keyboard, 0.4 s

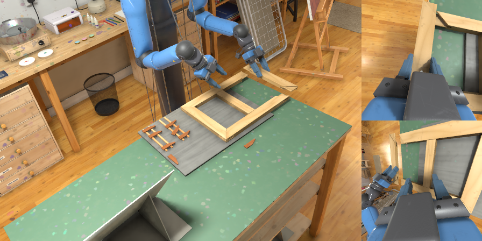R 72 863 1244, 60 79 14, -49 50 -71, 55. L 293 972 1428, 41 74 -53, -79 0 -61, 45. Base. Camera 1028, -7 65 75, 99 11 0

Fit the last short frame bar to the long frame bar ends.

L> a2 f21 s1 x10
